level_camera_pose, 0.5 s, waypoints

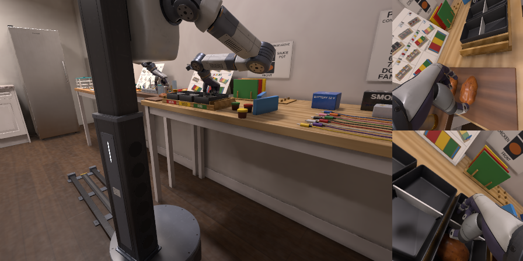R 71 172 1150, -6 100 0, 71 4 70, 26, tips 15 19 124, 15 75 125, 6 43 74, -10 40 66, -21 39 60. L -254 136 1492, -1 100 0, -99 -1 13, 45, tips 15 -6 125, 15 -88 125, 6 -44 74, -10 -40 66, -21 -40 59. Base. Camera 1069, -1 30 95, 100 4 0
R518543537494600500571504570026t500500500i500500500m500500500r500500500l500500500 L437534623499600500401499513045t500500500i500500500m500500500r500500500l500500500 B500500500

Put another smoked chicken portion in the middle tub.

R523524531495600500554503584036t500493500i500506500m500500499l500500499 L437545623499600500401499512044t500498500i500503500m500500499
